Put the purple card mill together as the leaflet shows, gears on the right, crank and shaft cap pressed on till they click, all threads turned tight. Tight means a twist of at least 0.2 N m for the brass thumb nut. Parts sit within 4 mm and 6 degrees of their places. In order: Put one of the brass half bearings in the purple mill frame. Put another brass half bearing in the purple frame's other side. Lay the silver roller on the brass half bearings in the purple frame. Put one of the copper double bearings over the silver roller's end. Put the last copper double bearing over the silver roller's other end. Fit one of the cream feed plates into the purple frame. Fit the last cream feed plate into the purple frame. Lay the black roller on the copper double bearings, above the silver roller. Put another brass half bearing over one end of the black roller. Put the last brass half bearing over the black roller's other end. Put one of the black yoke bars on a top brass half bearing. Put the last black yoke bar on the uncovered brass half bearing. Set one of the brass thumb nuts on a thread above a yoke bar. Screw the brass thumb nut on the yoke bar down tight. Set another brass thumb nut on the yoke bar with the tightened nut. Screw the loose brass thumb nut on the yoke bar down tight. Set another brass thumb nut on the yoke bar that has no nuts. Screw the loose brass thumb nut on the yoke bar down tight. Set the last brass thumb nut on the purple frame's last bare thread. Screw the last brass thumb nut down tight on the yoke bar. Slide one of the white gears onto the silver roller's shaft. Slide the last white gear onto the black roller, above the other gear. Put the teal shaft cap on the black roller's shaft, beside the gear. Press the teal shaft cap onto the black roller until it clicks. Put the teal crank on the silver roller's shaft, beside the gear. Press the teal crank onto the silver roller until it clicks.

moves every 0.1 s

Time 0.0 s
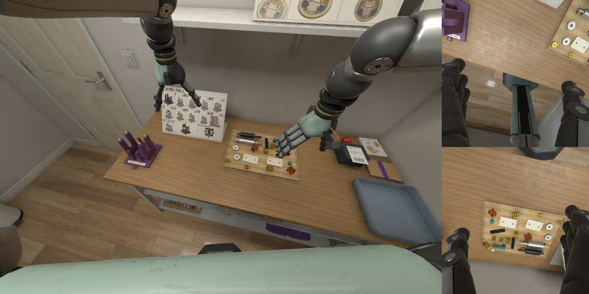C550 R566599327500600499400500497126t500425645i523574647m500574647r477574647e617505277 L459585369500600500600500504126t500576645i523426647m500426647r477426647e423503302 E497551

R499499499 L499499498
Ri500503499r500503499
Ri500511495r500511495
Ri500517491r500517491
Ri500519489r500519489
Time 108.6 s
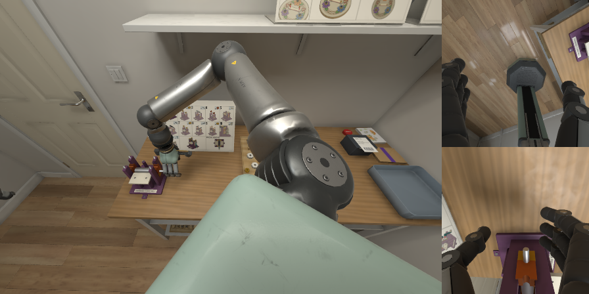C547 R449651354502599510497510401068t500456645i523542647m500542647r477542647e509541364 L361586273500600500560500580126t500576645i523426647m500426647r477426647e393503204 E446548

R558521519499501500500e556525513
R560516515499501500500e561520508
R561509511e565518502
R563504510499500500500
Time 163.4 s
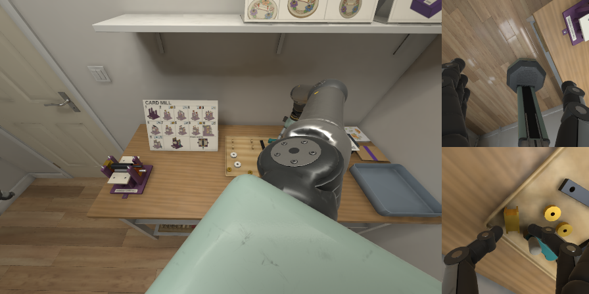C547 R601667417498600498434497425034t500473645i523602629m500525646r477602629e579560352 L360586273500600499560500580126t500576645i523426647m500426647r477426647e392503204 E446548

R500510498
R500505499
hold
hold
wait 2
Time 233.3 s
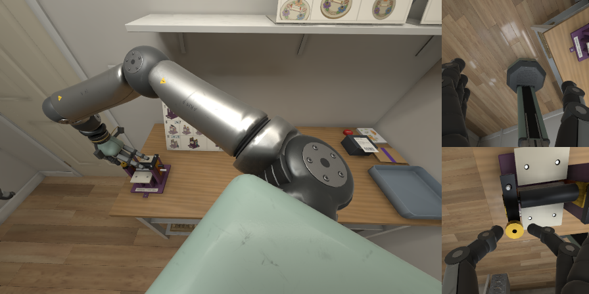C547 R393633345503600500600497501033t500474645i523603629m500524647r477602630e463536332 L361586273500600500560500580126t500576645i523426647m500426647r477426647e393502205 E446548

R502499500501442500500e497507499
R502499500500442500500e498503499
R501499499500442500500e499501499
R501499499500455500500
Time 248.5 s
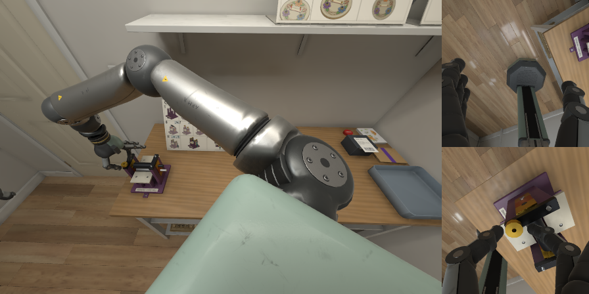C547 R393633346502600503547497588032t500474645i523603629m500524647r477603629e464535333 L361587273500600500560500580126t500576645i523426647m500426647r477426647e393502204 E446548

Rt500504500m500496500
Rt500505500m500495500
Rt500505500m500495500
Rt500504499i500499501m500494498e498508500
Rt500512495i500495504m500483493r500497502
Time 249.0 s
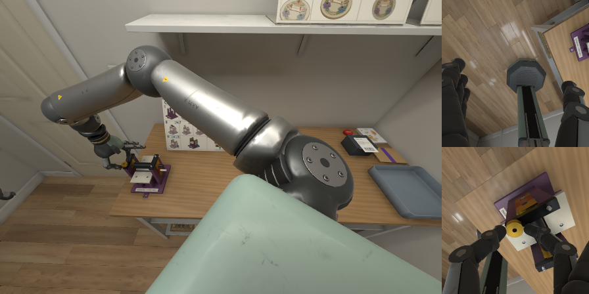C547 R393633345501600503547497588023t500479645i523603629m500519646r477603629e464536334 L361587273500600500560500580126t500576645i523426647m500426647r477426647e393502205 E446548

R502500500500505500500t500513495i500494505m500481492r500494505
R502500500500525500500t500514494i500494505m500481492r500494505
R502500500500546500500t500515494i500494505m500479491r500494505
R502500500500556500500t500516493i500494505m500478490r500494505
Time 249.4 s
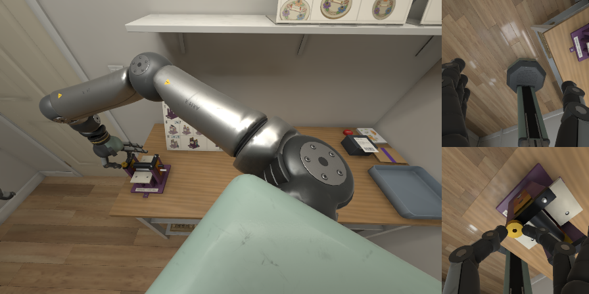C547 R393633345502600502576497565018t500480644i523596634m500516645r477596634e463539334 L361586273500600500560500580126t500576645i523426647m500426647r477426647e393502205 E446548

R503500500500558500500t500517494i500493505m500477490r500493505
R503500500500558500500i500493504r500493505e497509498
R503500499500557500500i500494504
R502500499500558500500i500494504r500495503e498504498
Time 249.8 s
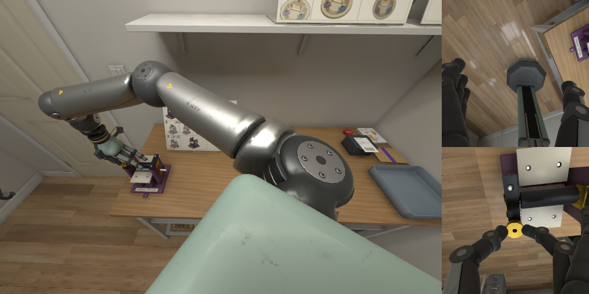C547 R393633345503600500599497483018t500481644i523588640m500516645r477589640e463543335 L361586273500600500560500580126t500576645i523426647m500426647r477426647e394502205 E446548

R502500499499558500500t500516494i500493504m500478491
R502500499500557500500t500515494i500496502m500479491e500505501
R502500499500555500500t500514495m500480492r500497501
R502500499500555500500t500513495i500499500m500481492r500497501e501504502
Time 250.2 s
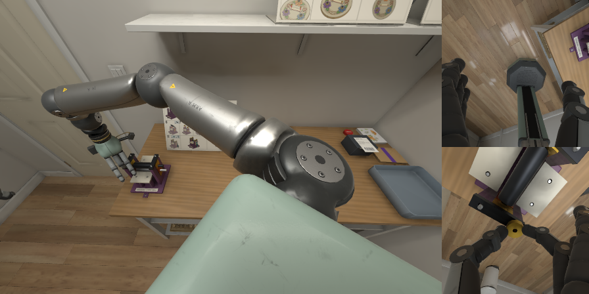C547 R393633345502600497551497414018t500481644i523583643m500516645r477585642e464545336 L361586273500600500560500580126t500576645i523426647m500426647r477426647e393502205 E446548

R502500499500555500500i500498501m500482493r500497502
R502500499500555500500i500497501r500495502e502504503
R502500499499556501500t500512495i500497501
R501499500500555501500i500497501r500498501e502505503
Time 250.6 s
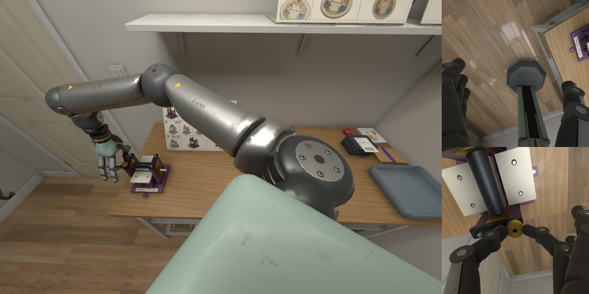C547 R393633345499600497470497405018t500481644i523580644m500517645r477579645e466546339 L361586273500600500560500580126t500576645i523426647m500426647r477426647e393502205 E446548

R501500500500555500500i500498501m500483493r500498501
R501500500499555500500t500512496e499501499
R501500500499556500500e500499500
R501499500500555500500e499500499
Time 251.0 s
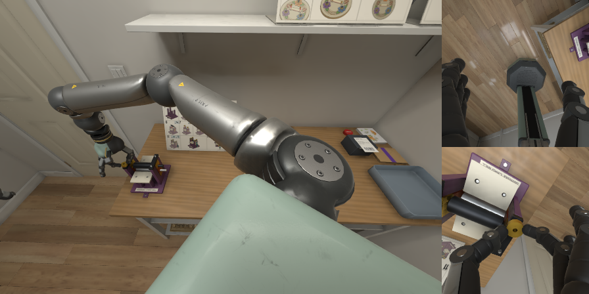C547 R393633345497600498409497459018t500481644i523578645m500517645r477578645e467546340 L361586273500600500560500580126t500576645i523426647m500426647r477426647e393502205 E446548

R501500500500555500500e498497497
R501500500500556500500e497497496
R501499500500556501500e497497496
R502500500500556501500
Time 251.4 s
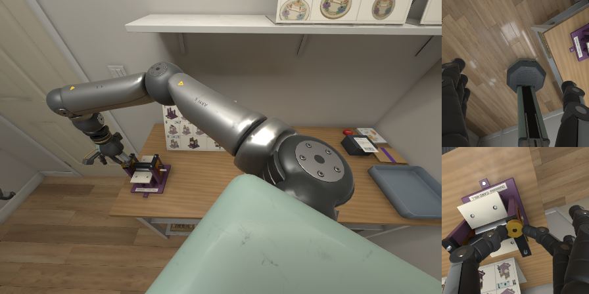C547 R393633345497600501409497540018t500480644i523578645m500516645r477578645e467545340 L361586273500600500560500580126t500576645i523426647m500426647r477426647e393502205 E446548

R502500500499557500500e494503494
R502500501499548500500
R501499500500527500500
R502500500m500484494
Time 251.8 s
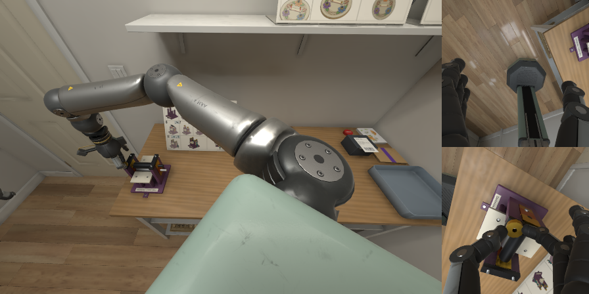C547 R393633345498600502452497588018t500480645i523578645m500516645r477578645e466546339 L361586273500600500560500580126t500576645i523426647m500426647r477426647e393502205 E446548

hold
hold
Rt500507498m500491497
R501500500500501500500t500501500m500498500
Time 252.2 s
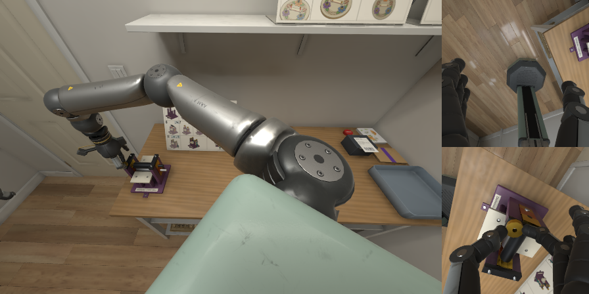C547 R393633345498600502453497588019t500480645i523578645m500517645r477578645e466546339 L361586273500600500560500580126t500576645i523426647m500426647r477426647e393502205 E446548

Rt500499500m500501500
R502500500500496500500
R502500500500477500500t500500499m500501500
R501499499501458500500t500499500m500501500e500491498
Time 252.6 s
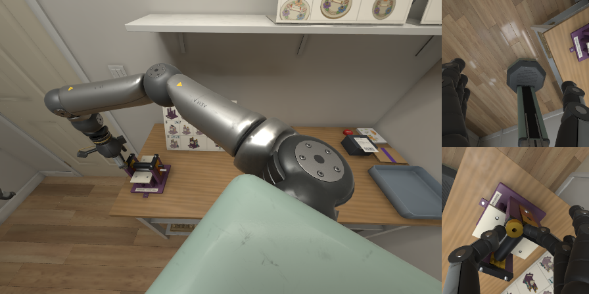C547 R393633345498600502434497575022t500478645i523578645m500518646r477578645e466545339 L361586273500600500560500580126t500576645i523426647m500426647r477426647e393502204 E446548

R501499499501449501500t500496500m500504500
R502499499500448500500
R502499499500447500500e498489495
R501499499500447500500i500510495m500502500r500510495
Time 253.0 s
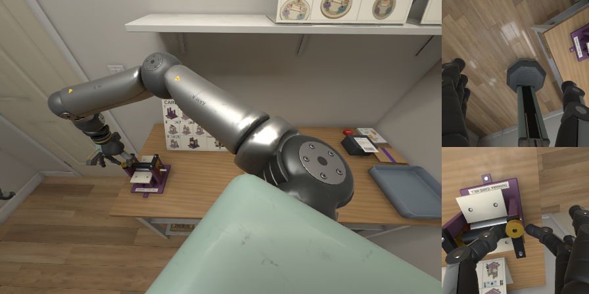C547 R393633345497600500400497505029t500475645i523578645m500522646r477578645e467540339 L361586273500600500560500580126t500576645i523426647m500426647r477426647e393502204 E446548

R501499499500448500500i500514492r500515491
R501499499500452500500i500517489m500502501r500519488
R502500499500471500500i500513491
R502502499500490500500i500511492r500510492e498506499
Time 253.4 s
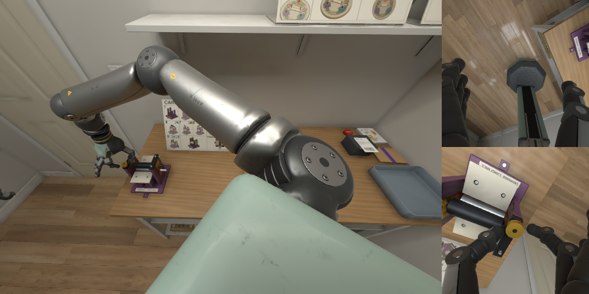C547 R393634345497600498413497451032t500474645i523595635m500524647r477596634e467536337 L361586273500600500560500580126t500576645i523426647m500426647r477426647e393502205 E446548

Ri500508494r500507495
Rr500505496
Ri500503498
hold
Rt500502500i500501499m500498500
Rt500505500m500495500
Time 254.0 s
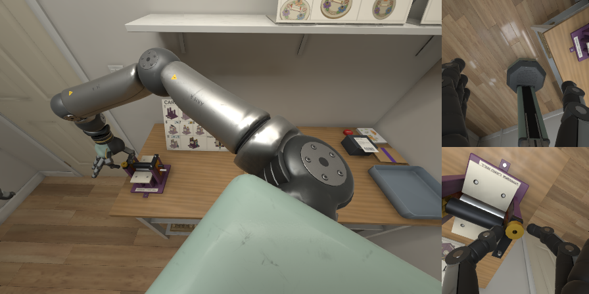C547 R393634345497600498413497451030t500475645i523602629m500523647r477602630e467538338 L361586273500600500560500580126t500576645i523426647m500426647r477426647e393502204 E446548

R501500500m500495500
Rt500505500m500495500
Rt500505500m500495500
Rt500500499m500495500
Rt500505498i500499501m500492497
Rt500517493i500495504m500475488r500496504
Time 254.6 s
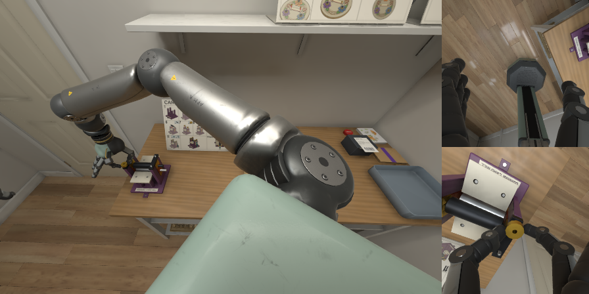C547 R393634345497600498413497451021t500479645i523603629m500518647r477602630e466538337 L361586273500600500560500580126t500576645i523426647m500426647r477426647e393502204 E446548

R502500499500502500500t500529487i500494505m500461476r500494505
R502499499500511500500t500532484i500494505m500458472r500494505
R501499499500520501500i500494505m500458472r500494505
R501499499500525501500i500494505r500494505
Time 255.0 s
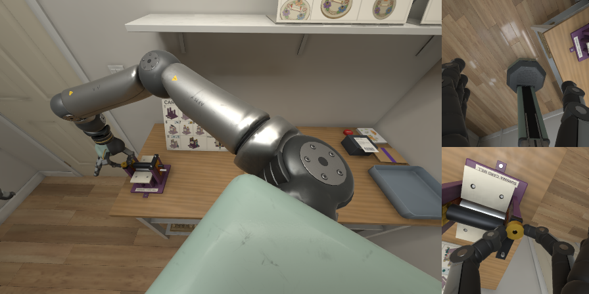C547 R393634345497600499407497465017t500481644i523596634m500516646r477596635e467539338 L361586273500600500560500580126t500576645i523426647m500426647r477426647e393502204 E446548

R501498499500525500500i500493505r500493505
R501499499500515500500i500493504m500457472
Ri500494504
R501498499500501500500i500493504r500496502
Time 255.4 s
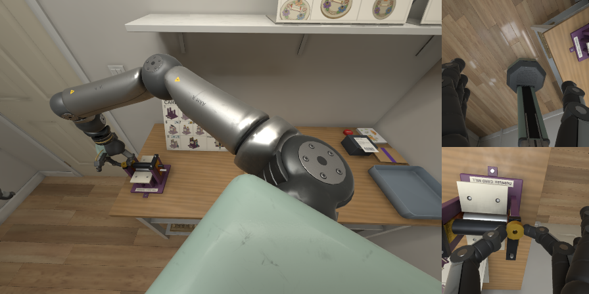C547 R393634345497600500401497487017t500481644i523588640m500516646r477589640e467541339 L361586273500600500560500580126t500576645i523426647m500426647r477426647e393502204 E446548

Ri500493504r500496503
Ri500495502r500495503
R501499499500502500500i500496502
R501499499500509500500i500497501r500500499
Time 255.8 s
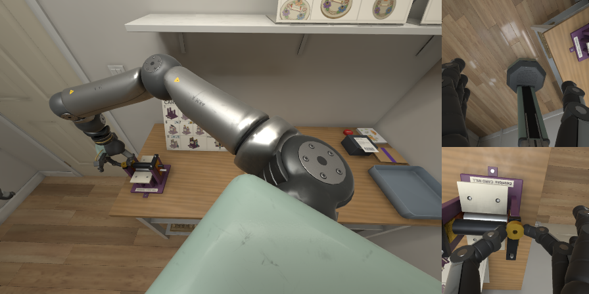C547 R393634345497600499401497487017t500481644i523581644m500516646r477584643e467541339 L361586273500600500560500580126t500576645i523426647m500426647r477426647e393502204 E446548

R501498499500517501500i500496502r500500499
R501499499500521501500r500498501
R501499500500521500500r500495503
R501498500500521500500
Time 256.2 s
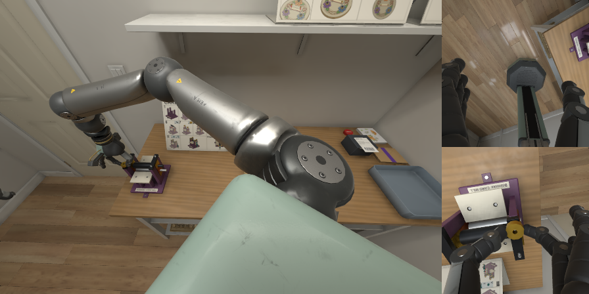C547 R393634345497600500401497514017t500481644i523578645m500516646r477583643e467543339 L361586273500600500560500580126t500576645i523426647m500426647r477426647e393502204 E446548

R501499499500520500500
R501499500500513500500
hold
hold
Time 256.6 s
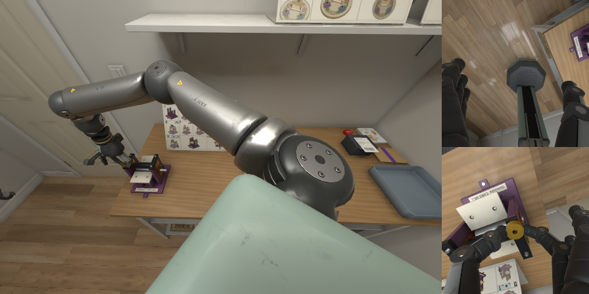C547 R393634345497600501405497532017t500481644i523577645m500516646r477579645e467544340 L361586273500600500560500580126t500576645i523426647m500426647r477426647e393502204 E446548

Rt500523489m500466481r500501499
R500499499500502500500t500508497m500487495r500501500
Rt500499500m500500501r500501500
Rm500501500r500499500
R501499499
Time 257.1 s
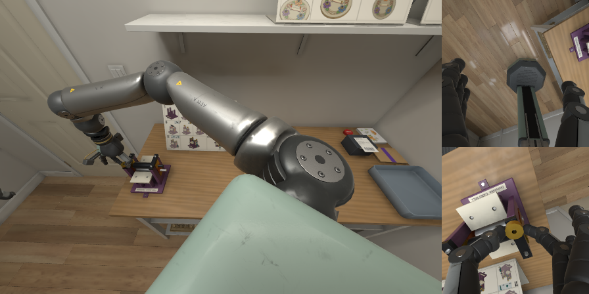C547 R393634345497600501406497533022t500478645i523577645m500518647r477580645e467544339 L361586273500600500560500580126t500576645i523426647m500426647r477426647e393502204 E446548

R502497499t500500499m500501499r500499500
R503489501t500498499m500502499e500492498
R507481506t500494500i500508496m500508500r500508496e505483501
R522483520t500493500i500514492m500508500r500514492e517482513
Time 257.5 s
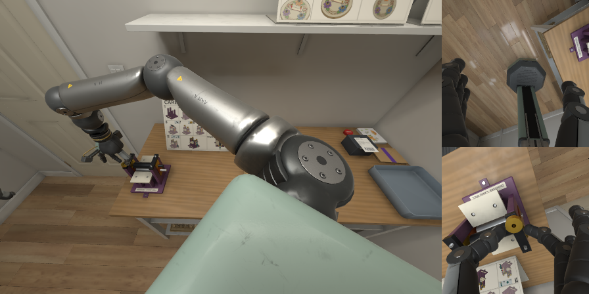C547 R394630346497600501406497533026t500476644i523579645m500521646r477580644e469540340 L361586273500600500560500580126t500576645i523426647m500426647r477426647e394502204 E446548

R537491535t500495501i500519488m500506501r500517489e530489525
R544496543500500500500t500498500i500515490r500515489e535495528
R545497546i500511492r500511492e535496525
R544496545i500507494
